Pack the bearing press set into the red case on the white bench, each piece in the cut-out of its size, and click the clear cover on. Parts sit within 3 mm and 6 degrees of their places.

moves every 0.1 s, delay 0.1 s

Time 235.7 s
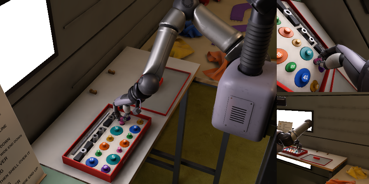C538 R490718489500600500411500545005t513531605i520550606m505548606r492536548e545627528

R501507499
R501507499
R500507499
R500505499
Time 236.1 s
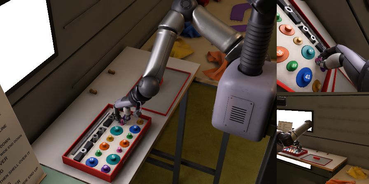C538 R491721489500600500410501545005t513531605i520550606m505548606r492536548e544629528

R500503499
hold
hold
Rt500503499i500498499m500498499
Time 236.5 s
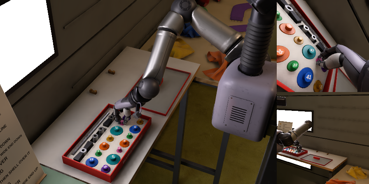C538 R490722489500600500410500545005t513531605i520550605m505548606r492536548e543630528

Rt500501500i500500501m500499500
Rt500499500i500502500m500502500
Rt500497500i500503500m500503500
Rt500496499i500504499m500505500
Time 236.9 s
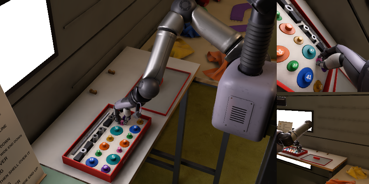C538 R490722489500600500410500545007t513530605i520551606m505549605r492536548e543630528

Rt500492500i500508500m500509500r500499502
Ri500505500m500510500r500499504
Rt500495500m500507500r500499505
Rm500502500r500499504
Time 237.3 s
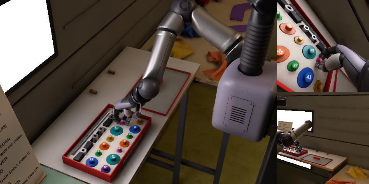C538 R490722489500600500410500545022t513523605i520557605m505558605r492534551e543630528

Rm500499500r500499503
R501494500r500500502
R502484502
R507477512
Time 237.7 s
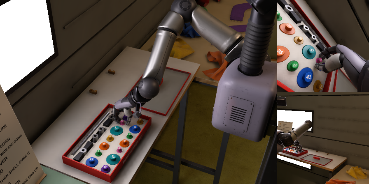C538 R491721489500600500410501545024t513522604i520557605m505558605r492534555e543629528

R516477528
R526483543500499500500e541487536
R531490552e548493542
R534495556e553498542
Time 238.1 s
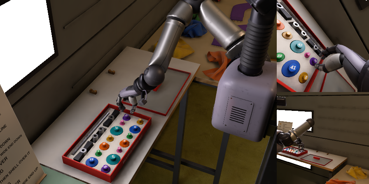C538 R496714499500600500410500544024t513521604i520557605m505558605r492534555e552624534

R534498556e557501539
R534499555
R534500555501499500500
R534500556
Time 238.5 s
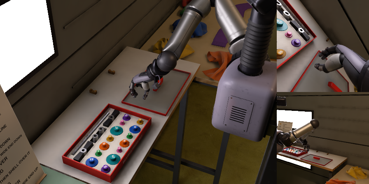C538 R508713519500600500410500544024t513521604i520557605m505558605r492534555e571624548

R534500556e569512520
R533501554500499499500e568516515
R531502550e562516509
R526505542
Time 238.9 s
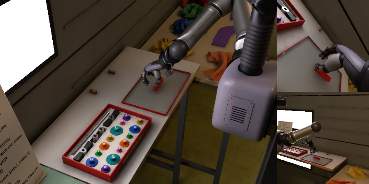C538 R519714538500600500409500542024t513521604i520557605m505558605r492534555e595628556

R519509531
R512510519
hold
hold
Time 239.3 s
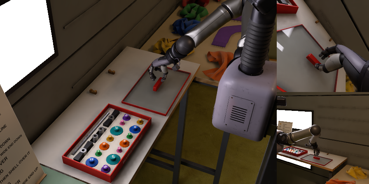C538 R526716549500600500409500542024t513521604i520557605m505558605r492534555e608632557

hold
hold
R499507500
R499515501
R499518501
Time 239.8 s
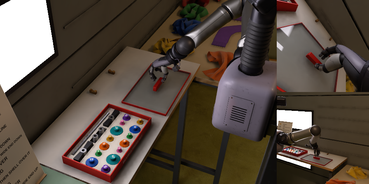C538 R526718549501600500409501542024t513521604i520557605m505558605r492534555e608633557

R500516500
R500509499
hold
hold
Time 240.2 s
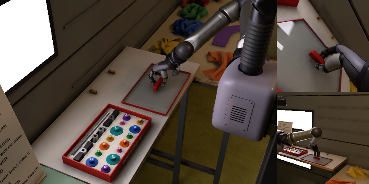C538 R526723550501600500409501542024t513521604i520557605m505558605r492534555e607637559

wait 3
R499500499
hold
hold
R499500499
hold
hold
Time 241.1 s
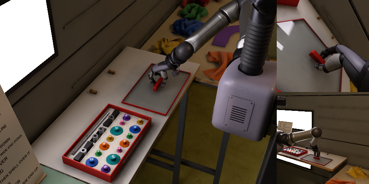C538 R526723550501600500409501542024t513521604i520557605m505558605r492534555e606637559

hold
Rt500505500i500495500m500495500
hold
Ri500494500m500495500
Rt500504500i500494500m500495500
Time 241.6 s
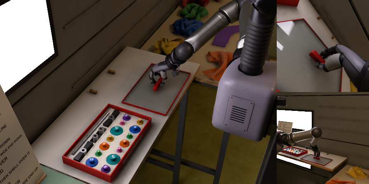C538 R526723550501600500409501542016t513525604i520553606m505554605r492534555e606637559

Rt500504500i500499500m500495500
Rt500504499i499496499m500498499
Rt501515495i498491497m500494497r500500498
Rt503524489i498486495m499489494
Rt503526488i498485494m499488494r500500497
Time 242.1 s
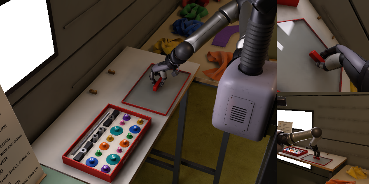C538 R526723550501600500409501542011t513528604i520551606m505552605r492534554e606637559

Rt503526488i497484494m499486494
R500495499r500500498
R500489499r500500498e505494497
R499479499r500500498e509488495
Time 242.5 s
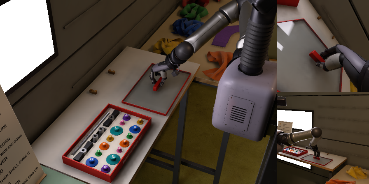C538 R526723550501600500409501542010t513528604i519551606m504551605r492534552e606637559

R499470499e510479491
R496465492r500500498e503475489
R489468480e492477491
R482476469e478480493
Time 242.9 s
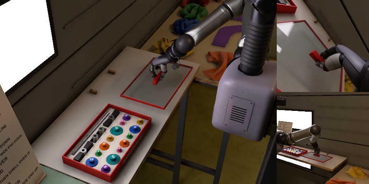C538 R525713549500600500409500542010t513528604i519551606m504551605r492534549e609631557

R478486461r500501499e465483495
R475493456
R474496454
R474498454t502526488r500501499
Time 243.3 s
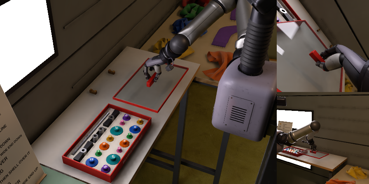C538 R518709536501600500409501542010t513528604i519551606m504551605r492535548e598625555

R474499454500501501500
R475499454
R475499453e451495480
R475499453
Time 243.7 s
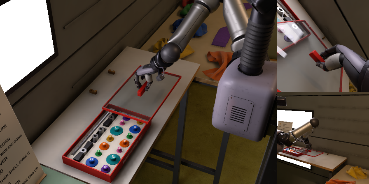C538 R509709521501600501410500543010t513528604i519551606m504551605r492536547e580620549

R475499453
R475499454
R475499454
R475499454499501500500
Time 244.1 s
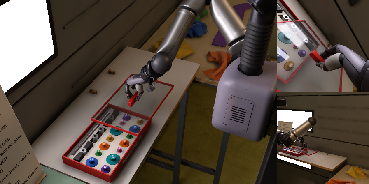C538 R500709505500600500410500543010t513528604i519551606m504551605r492536547e564619541

R475498453
R475498453
R475499453e469508467
R475499455e472510468
